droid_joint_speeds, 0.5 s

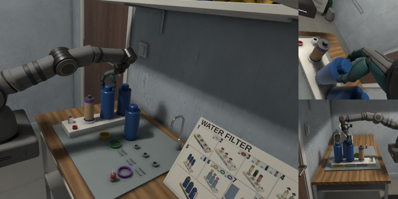R joints 11 59 29 39 11 95 -104, 559 92 225, 0 0 -100, -37 93 0, 52, tips 13 7 105, 20 72 106, 6 72 106. Torso joints 573. Base. Camera 66 -805 608, 61 69 -39, 78 -62 12

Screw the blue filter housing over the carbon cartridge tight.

[-0.01, 0.01, 0.00, -0.01, 0.00, 0.01, 0.00, 0.72, 0.000, 0.027, 0.000, 0.000, -0.026, 0.000, 0.000, -0.029, 0.000, 0.000, 0.000, 0.000, 0.000]
